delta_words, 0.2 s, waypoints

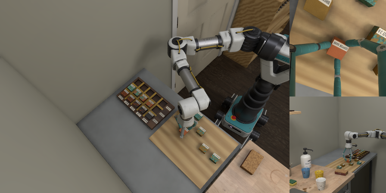R 100 1112 396, 0 100 0, 65 0 -76, 39, tips 0 -24 198, 24 12 199, -24 13 198. Base. Camera 1145, -10 87 49, 99 11 0

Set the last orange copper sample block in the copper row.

R up 13 close 15t500506498i487494496m513494496 B500500500
